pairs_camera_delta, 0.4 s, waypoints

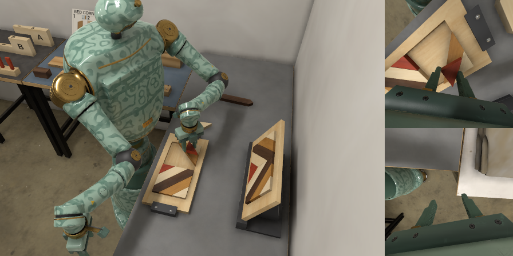R -344 385 973, -2 68 73, 5 73 -68, 60. L -13 83 1288, -1 70 72, 89 -32 32, 38. Base. Camera 1063, 0 -69 -72

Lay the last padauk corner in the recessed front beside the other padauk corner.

R: position x=+0 y=+0 z=+0 | L: position x=-89 y=+36 z=-21 rotation rx=-0.2 ry=-2.7 rz=-2.6 grip=-6 | base forward=+0 left=+0 turn_left=+0.0
